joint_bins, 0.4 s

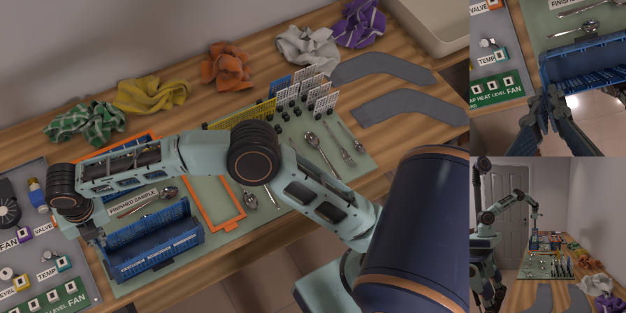R joints -37 52 33 63 -27 72 -112, 403 508 1043, 1 -1 -100, 0 -100 1, 2. Torso joints 431. Base. Camera -107 456 2134, 44 -27 -86, -49 -87 2

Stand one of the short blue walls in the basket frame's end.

128 132 126 133 126 120 130 0 128 128 128 128
